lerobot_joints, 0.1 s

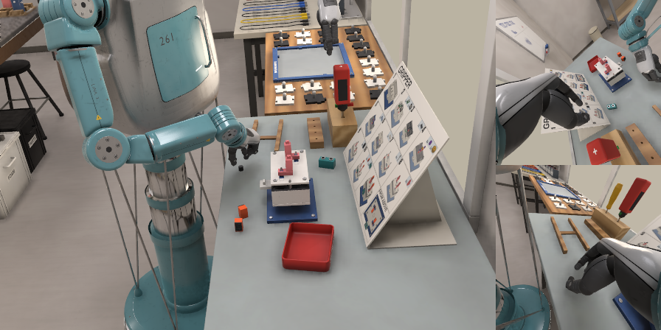R joints 20 19 -60 99 53 -59 -11, 239 46 839, -37 12 -92, 33 94 -1, 16, tips 15 25 125, 15 68 126, 7 44 74. L joints 96 74 -96 120 96 -51 -11, 411 248 1103, 0 0 -100, -57 82 0, 9, tips 15 -30 124, 15 -64 125, 6 -43 74. Torso joints 412. Base. Camera 999 -1039 1599, -48 71 -51, 85 52 -9
{"right_j1.pos": 19.6, "right_j2.pos": 18.9, "right_j3.pos": -59.9, "right_j4.pos": 99.3, "right_j5.pos": 52.6, "right_j6.pos": -59.5, "right_j7.pos": -11.0, "right_grip.pos": 16, "right_thumb_x.pos": 14.8, "right_thumb_y.pos": 25.4, "right_thumb_z.pos": 124.6, "right_index_x.pos": 15.3, "right_index_y.pos": 68.4, "right_index_z.pos": 125.6, "right_middle_x.pos": 6.7, "right_middle_y.pos": 43.7, "right_middle_z.pos": 74.3, "left_j1.pos": 95.9, "left_j2.pos": 74.0, "left_j3.pos": -95.7, "left_j4.pos": 120.3, "left_j5.pos": 95.7, "left_j6.pos": -50.6, "left_j7.pos": -11.3, "left_grip.pos": 9, "left_thumb_x.pos": 14.9, "left_thumb_y.pos": -30.0, "left_thumb_z.pos": 124.0, "left_index_x.pos": 15.1, "left_index_y.pos": -64.4, "left_index_z.pos": 125.1, "left_middle_x.pos": 6.5, "left_middle_y.pos": -43.2, "left_middle_z.pos": 73.8, "t1.pos": 412.2, "forward.pos": 0.0, "left.pos": 0.0, "turn_left.pos": 0.0}

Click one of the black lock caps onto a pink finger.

{"right_j1.pos": 21.2, "right_j2.pos": 18.9, "right_j3.pos": -62.9, "right_j4.pos": 101.8, "right_j5.pos": 48.4, "right_j6.pos": -60.7, "right_j7.pos": -13.6, "right_grip.pos": 17, "right_thumb_x.pos": 15.0, "right_thumb_y.pos": 24.9, "right_thumb_z.pos": 124.7, "right_index_x.pos": 14.9, "right_index_y.pos": 69.0, "right_index_z.pos": 125.9, "right_middle_x.pos": 6.7, "right_middle_y.pos": 43.8, "right_middle_z.pos": 73.9, "left_j1.pos": 95.9, "left_j2.pos": 74.0, "left_j3.pos": -95.7, "left_j4.pos": 120.3, "left_j5.pos": 95.8, "left_j6.pos": -50.6, "left_j7.pos": -11.3, "left_grip.pos": 9, "left_thumb_x.pos": 14.8, "left_thumb_y.pos": -29.9, "left_thumb_z.pos": 124.0, "left_index_x.pos": 14.8, "left_index_y.pos": -64.1, "left_index_z.pos": 125.0, "left_middle_x.pos": 6.4, "left_middle_y.pos": -43.2, "left_middle_z.pos": 73.8, "t1.pos": 412.2, "forward.pos": 0.0, "left.pos": 0.0, "turn_left.pos": 0.0}
